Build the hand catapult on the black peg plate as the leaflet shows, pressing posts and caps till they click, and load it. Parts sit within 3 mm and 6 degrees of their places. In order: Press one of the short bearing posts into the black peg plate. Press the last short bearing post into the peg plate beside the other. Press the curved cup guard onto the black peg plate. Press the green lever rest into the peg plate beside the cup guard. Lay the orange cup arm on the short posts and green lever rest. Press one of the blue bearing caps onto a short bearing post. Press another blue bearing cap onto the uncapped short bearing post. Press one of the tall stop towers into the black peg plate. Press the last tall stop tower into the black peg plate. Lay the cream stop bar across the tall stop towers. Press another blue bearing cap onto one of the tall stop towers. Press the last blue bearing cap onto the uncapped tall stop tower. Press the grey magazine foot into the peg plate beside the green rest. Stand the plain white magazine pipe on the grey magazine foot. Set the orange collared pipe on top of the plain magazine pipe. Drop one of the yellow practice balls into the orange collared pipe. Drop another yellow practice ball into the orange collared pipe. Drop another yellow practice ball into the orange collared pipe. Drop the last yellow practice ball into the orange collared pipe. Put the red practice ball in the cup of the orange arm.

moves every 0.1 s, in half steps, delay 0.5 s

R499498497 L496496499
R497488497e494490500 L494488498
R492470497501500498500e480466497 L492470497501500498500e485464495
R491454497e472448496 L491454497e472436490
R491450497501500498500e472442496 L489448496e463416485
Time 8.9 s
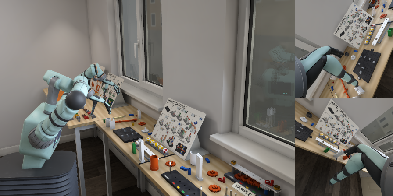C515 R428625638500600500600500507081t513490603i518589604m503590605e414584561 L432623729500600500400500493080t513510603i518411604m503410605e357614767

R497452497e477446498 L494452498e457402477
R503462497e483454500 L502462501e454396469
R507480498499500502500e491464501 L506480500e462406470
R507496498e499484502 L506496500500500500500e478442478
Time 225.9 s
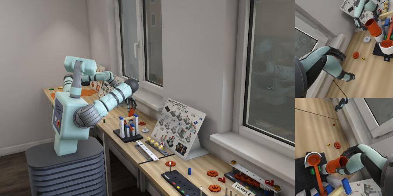C515 R464656741492599487553516583034t512518605i520564606m503565604e471591656 L442646785500600500400500504057t512495605i518426605m503426605e346606783

hold
hold
hold
R500496494 L499496496
L500496494
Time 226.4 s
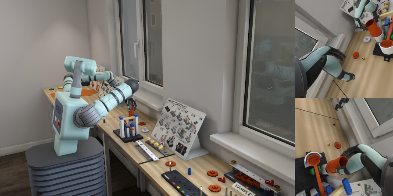C515 R464656741492599487553516583034t512518605i520564606m503565604e472591656 L442646785500600500400500504057t512495605i518426605m503426605e346606783

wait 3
R499502496499500502500
R500506494500502506500 L499496497
R499506496
R497506497
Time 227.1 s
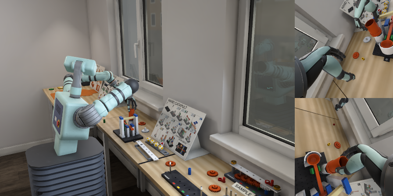C515 R464656740492599487553515583034t512518605i520564606m503565604e472591655 L442646784500600500400500504057t512495605i518426605m503426605e346606783

R496504494
R495500490
R494500487508500494500
R493502485516500491500
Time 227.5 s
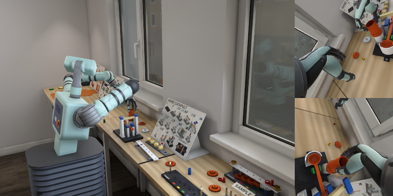C515 R464658740489599487554517583034t512518605i520564606m503565604e473592655 L442646784500600500400500504057t512495605i518426605m503426605e346606783

R492504487516500491500
R493506489511500491500
R496506494
R499504497
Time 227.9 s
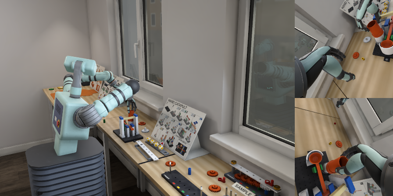C515 R463659739491599489554514583034t512518605i520564606m503565604e473592654 L442646784500600500400500504057t512495605i518426605m503426605e346606783

R499502497
hold
hold
hold
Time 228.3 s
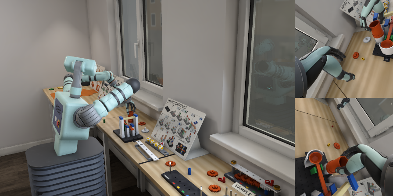C515 R462661737497600498554504584034t512518605i520564606m503565604e474590652 L442646784500600500400500504057t512495605i518426605m503426605e346606783

Rt500506499i500497499m500497499
R501498498t500501500i500499500m500499500
Rt500499500i500501500m500501500
R499498496t500498500i500502500m500502500
Rt500498500i500503500m500503500
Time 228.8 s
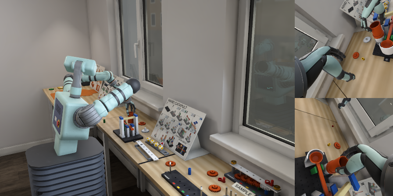C515 R462661737496600498554504584034t512518605i520564606m503565604e474590652 L442646784500600500400500504057t512495605i518426605m503426605e346606783

Rt500498500i500503500m500503500
Rt500490499i499508500m500509501
Rt500488499i498509500m501511501
R500492500i498506500m501508501
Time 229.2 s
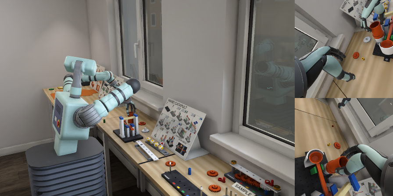C515 R463662737496600498554504584037t512516605i520565606m502567604e474590652 L442646784500600500400500504057t512495605i518426605m503426605e346606783

R500484500t501495499m501502500
R502468494m500498500
R506458487503502499500i499500500m500497500
R521470463501508498500
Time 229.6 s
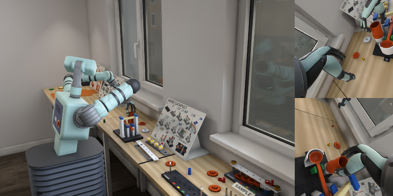C515 R463662737496600498554504584052t512509605i520572606m503574605e474590652 L442646784500600500400500504057t512495605i518426605m503426605e346606783

R541486438501516498500e516476453
R552502423501520498500e522480442
R557514416500520500500e524490443
R557522416500522500500e525494439
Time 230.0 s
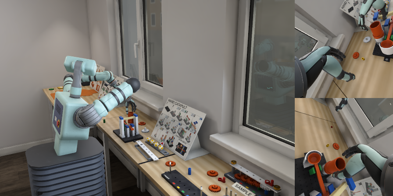C515 R463656737497600498555503584059t513504604i518575606m503576605e474587650 L442646784500600500400500504057t512495605i518426605m503426605e346606783

R555530415499522497500e525506445
R554536417499520497500
R553542421499520497500
R546550429499518497500
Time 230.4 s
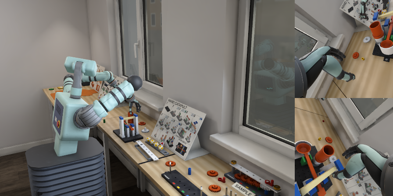C515 R474656722498600500566502575058t513504604i518575606m503575605e479583637 L443645784500600500400500504057t512495605i518426605m503426605e346606783

R541556438499516497500
R530562451498512499500
R520562467498508499500
R510552482
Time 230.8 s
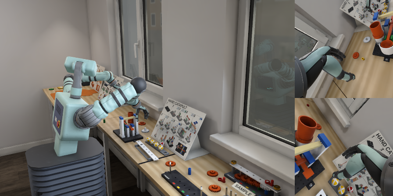C515 R487665704499600500577500564058t513504604i518575606m503575605e485585624 L442646784500600500400500504057t512495605i518426605m503426605e346606783

R503538492
R499520497
hold
hold
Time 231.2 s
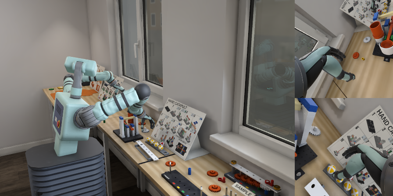C515 R494678693500600500583500557058t513504604i518575606m503575605e490593619 L442646784500600500400500504057t512495605i518426605m503426605e346606783

hold
R499510497502502501500t500506500i500497499m500495500
R499524497
R499528497i500496500m500495500e504522514
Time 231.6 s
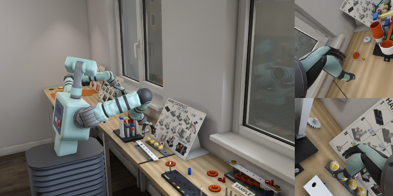C515 R495684693500600499583500556058t513504604i518575606m503575605e491597620 L442646784500600500400500504057t512495605i518426605m503426605e346606783

R499526497m500499500
R499520497t500507500i500495500m500498500
R499514497t500501500i500499500m500499500
R499506497t500505500i500497500m500498500
Rt500498500i501500500
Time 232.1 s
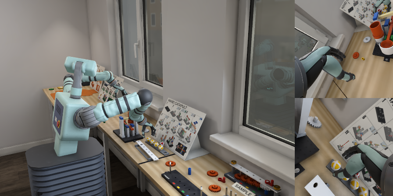C515 R495688693500600500583500556050t513508604i517572605m503571605e492601621 L442646784500600500400500504057t512495605i518426605m503426605e346606783

Ri500499500
hold
Rt500502500i500497500m500497500
R499498497t500505500i500495500m500495500
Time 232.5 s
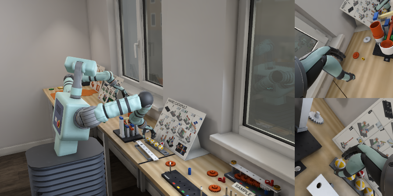C515 R495693693500600500583500556044t513512604i517569605m503569605e492604622 L442646784500600500400500504057t512495605i518426605m503426605e346606783

R499500497i500495500m500495500
Rt500504500i500495500m500495500
Rt500503500i500495500m500495500
Rt500503500i500495500m500495500
Rt500503500i500495500m500495500
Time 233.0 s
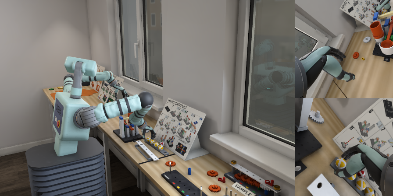C515 R494693693500600500583500556040t513513604i518566605m503566605e492604622 L442646784500600500400500504057t512495605i518426605m503426605e346606783

Rt500499500i500499500m500495500
R499492497t500501500i500499500m500499500
R498468499t500506499i500497499
R497438501t500510499i500495499m500500499
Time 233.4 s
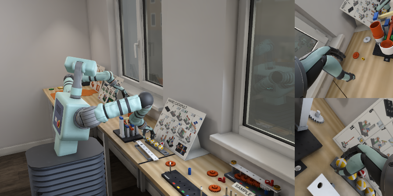C515 R494693693500600500583500556030t513517604i518560605m503560605e492604622 L442646784500600500400500504057t512495605i518426605m503426605e346606783

R490414509t500507499i500496499
R482404521500498500500t500507499i500495499m500497499e476434502
R476404534500496500500t501508499i500494499m500496499e468434519
R468410544500496500500e467444529
